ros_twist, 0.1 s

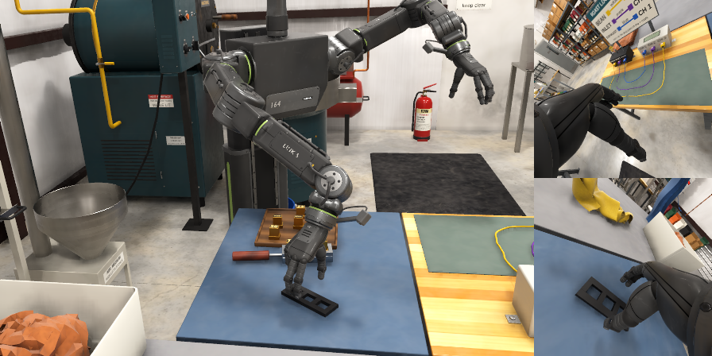R 653 -349 42, 0 0 -100, 22 -98 0, 66, tips 12 0 104, 20 78 105, 6 78 105, -8 34 55, -18 33 50. L 502 306 289, 0 0 -100, -100 0 0, 81, tips 13 10 103, 18 -89 104, 3 -89 105, -11 -90 102, -24 -88 86. Base. Camera 1324 -850 598, -79 49 -37, 54 84 -4

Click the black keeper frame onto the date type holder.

right_twist: {linear: {x: -0.008, y: 0.000, z: -0.058}, angular: {x: 0.00, y: 0.00, z: 0.00}}
right_gripper: {position: 0.062}
right_thumb: {thumb_x: -0.001, thumb_y: 0.044, thumb_z: 0.000}
right_index: {index_x: 0.001, index_y: -0.030, index_z: -0.001}
right_middle: {middle_x: 0.000, middle_y: -0.032, middle_z: 0.000}
right_ring: {ring_x: 0.000, ring_y: 0.000, ring_z: 0.000}
right_little: {little_x: 0.000, little_y: 0.000, little_z: 0.000}
left_twist: {linear: {x: 0.000, y: 0.000, z: 0.000}, angular: {x: 0.00, y: 0.00, z: 0.00}}
left_gripper: {position: 0.081}
left_thumb: {thumb_x: 0.000, thumb_y: 0.000, thumb_z: 0.000}
left_index: {index_x: 0.000, index_y: 0.000, index_z: 0.000}
left_middle: {middle_x: 0.000, middle_y: 0.000, middle_z: 0.000}
left_ring: {ring_x: 0.000, ring_y: 0.000, ring_z: 0.000}
left_little: {little_x: 0.000, little_y: 0.000, little_z: 0.000}
cmd_vel: {linear: {x: 0.000, y: 0.000}, angular: {z: 0.00}}
